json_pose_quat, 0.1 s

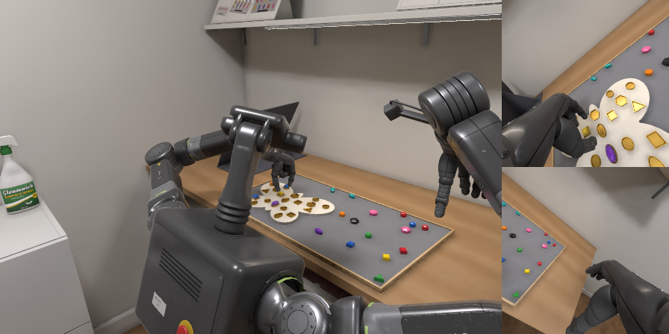R 435 -275 246, 0 0 -100, 100 0 0, 96, tips 15 -12 123, 21 106 124, 4 106 125, -13 107 122, -28 104 102. L 537 280 71, 0 0 -100, -100 -1 0, 22, tips 15 -21 125, 15 -74 126, 7 -44 74, -10 -41 66, -21 -39 60. Base. Camera -215 -515 561, 58 73 -36, 77 -63 -6
{"right": {"position": [0.435, -0.275, 0.246], "rotation": [0.000, 0.707, 0.707, -0.001], "gripper": 0.096, "thumb": [0.015, -0.012, 0.123], "index": [0.021, 0.106, 0.124], "middle": [0.004, 0.106, 0.125], "ring": [-0.013, 0.107, 0.122], "little": [-0.028, 0.104, 0.102]}, "left": {"position": [0.537, 0.280, 0.071], "rotation": [0.002, 0.709, -0.705, 0.001], "gripper": 0.022, "thumb": [0.015, -0.021, 0.125], "index": [0.015, -0.074, 0.126], "middle": [0.007, -0.044, 0.074], "ring": [-0.010, -0.041, 0.066], "little": [-0.021, -0.039, 0.060]}, "base": [0.000, 0.000, 0.000]}

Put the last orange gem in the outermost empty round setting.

{"right": {"position": [0.436, -0.275, 0.245], "rotation": [-0.001, 0.707, 0.707, -0.001]}, "left": {"position": [0.554, 0.225, 0.075], "rotation": [0.003, 0.700, -0.714, 0.000], "index": [0.015, -0.073, 0.126], "middle": [0.007, -0.044, 0.075]}}
